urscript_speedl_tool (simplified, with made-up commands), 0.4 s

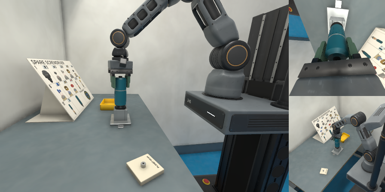R -103 89 579, 0 100 0, -90 0 -44, 51. Base. Camera 259, 1 23 97, 100 -4 0

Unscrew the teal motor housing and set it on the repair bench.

speedl(in_tool([0.000, 0.000, -0.061, 0.00, 0.00, 0.26]), a=5)
rq_move(143)
set_base([0.000, 0.000, 0.000])
